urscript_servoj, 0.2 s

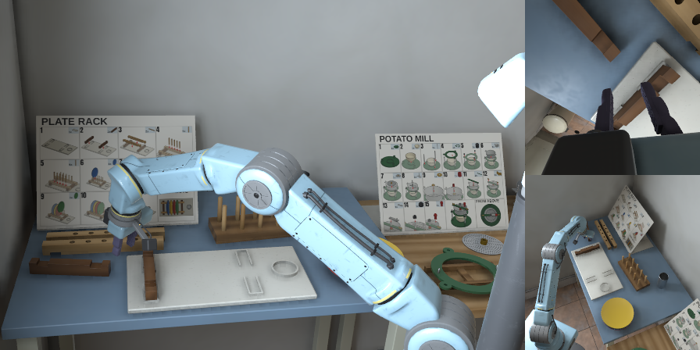R joints -17 51 -11 61 -10 64 -17, 747 140 938, 25 0 -97, 12 -99 3, 36. Torso joints 467. Camera -153 886 1638, 52 -75 -40, -80 -59 6
servoj([-0.3047, 0.8881, -0.1943, 1.0656, -0.1735, 1.1090, -0.2902])
rq_move(127)
set_torso([0.467])

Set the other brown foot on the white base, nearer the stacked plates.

servoj([-0.2570, 0.9208, -0.1271, 0.9812, -0.1963, 1.1703, -0.4667])
